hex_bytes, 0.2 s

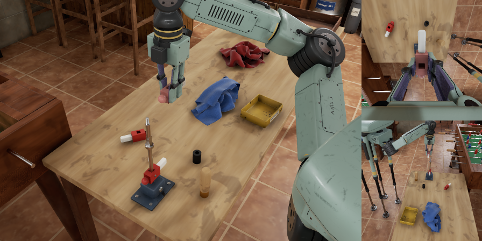R -28 470 679, -1 100 0, 83 0 -55, 23. Base. Camera 806, 0 64 77, 100 0 0

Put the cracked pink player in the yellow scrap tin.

A6188683A7F580A827FDE800800800
